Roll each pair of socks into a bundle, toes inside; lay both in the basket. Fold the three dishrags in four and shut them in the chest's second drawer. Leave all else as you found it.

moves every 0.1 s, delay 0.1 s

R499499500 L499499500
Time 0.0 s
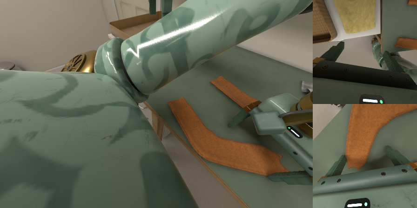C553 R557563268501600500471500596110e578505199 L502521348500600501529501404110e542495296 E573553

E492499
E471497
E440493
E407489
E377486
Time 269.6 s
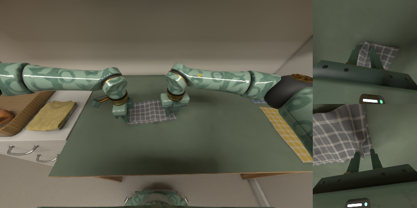C550 R520605325500600500599500513030e588545301 L466604320500600500490500600030e399532295 E500550

R498483505 L497484499500505500500
R497480509 L494484500500509500500
R496479511 L492484500500512500500
R496479511 L492484499500512500500
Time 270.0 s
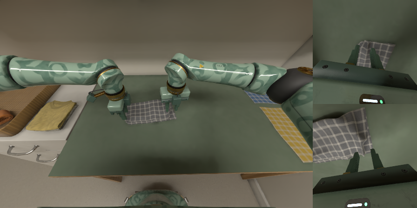C550 R519597328500600500599500513033e587541302 L464598320500600500499500600030e398528294 E500550

R496478511 L493484499500512500500
R496479511 L493485499500511500500
R497487507 L495490499500507500500
hold
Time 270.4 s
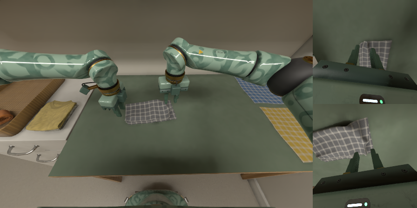C550 R518589333500600500599500513033e584535303 L461592320500600500516500599030e395524292 E500550

hold
hold
R500507495500500500497
R500515490500500500495
R500520487
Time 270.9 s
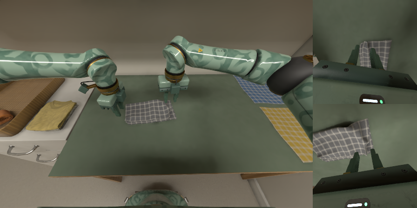C550 R518590332500600500599500513030e583535303 L461591320500600500517500599030e395523291 E500550

R500520488
R500520488
R501519489
R501517493
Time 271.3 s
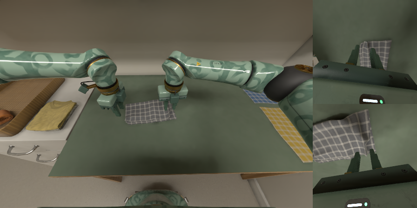C550 R517598328500600500599500513028e585540303 L461591320500600500516500599030e395523291 E500550

R500514497501500501497
R499513499501500501497
R499512499500500500500
R498509499
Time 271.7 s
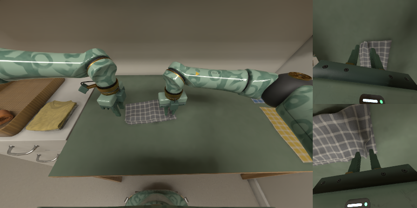C550 R518605326500600500599500513025e586544302 L461591320500600500516500599030e395523291 E500550

R495504499
R494502499
R494502499
R494502499
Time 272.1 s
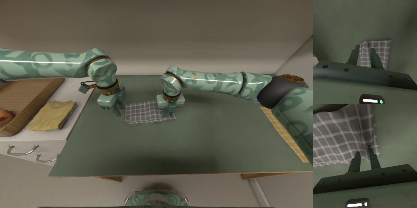C550 R516608326500600500599500513025e584546302 L461591320500600500516500599030e395523291 E500550

R494502498
R494502498
R494502499
R496501499
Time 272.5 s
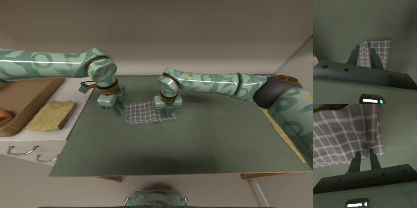C550 R513609325500600500599500513025e581547303 L461591320500600500516500599030e395523291 E500550

hold
hold
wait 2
R500501500
hold
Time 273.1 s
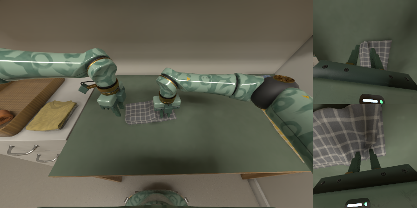C550 R512609325500600500599500513025e580547303 L461591320500600500516500599030e395523291 E500550

R500501499
R500501499
hold
R501501500500500500507
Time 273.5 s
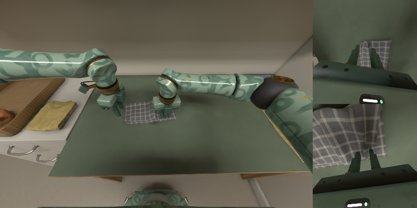C550 R512610325500600500599500513025e580548303 L461591320500600500516500599030e395523291 E500550

R502501500
R503501500500500500505
R504501500
R504501500500500500506
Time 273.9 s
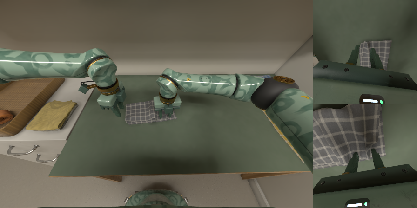C550 R513610325500600500599500513037e581548303 L461591320500600500516500599030e395523292 E500550

R504501500
R504501500500500500505
R505501500
R505501500500500500506
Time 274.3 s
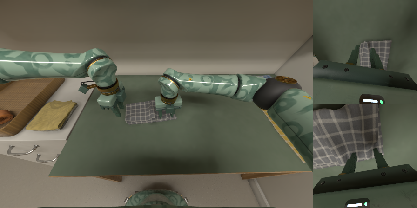C550 R514610325500600500599500513047e582548303 L461591320500600500516500599030e395523292 E500550

R505501500
R504501501500501500505
R504501501
R504501500500500500506
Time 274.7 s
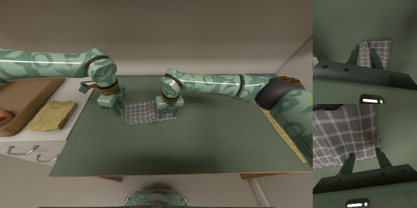C550 R516610326500600500599500513058e583547302 L461591320500600500516500599030e395523292 E500550

R504501500
R504501500
hold
hold
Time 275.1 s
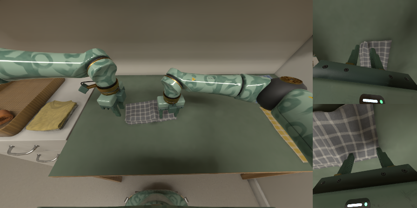C550 R517610326500600500599500513063e584547302 L461591320500600500516500599030e395523292 E500550

hold
R501496500500501500497
R501491499
R501488499500500500500
R500488499
